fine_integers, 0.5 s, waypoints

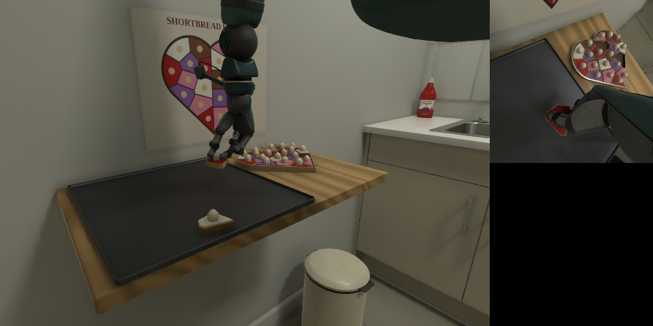R 468 25 67, -6 60 -80, 7 -80 -60, 0, tips 47 37 121, 20 43 118, 5 40 64. Base. Camera 26 406 234, 68 -68 -30, -71 -71 -1
46768,2493,6710,-24938,-1097,419,0,4739,3692,12094,1996,4333,11798,510,4003,6433,0,0,0

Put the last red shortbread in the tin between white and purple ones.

45525,-10163,6812,-24944,-1101,419,0,4473,3905,12103,1995,4326,11827,510,4011,6434,15,0,-2
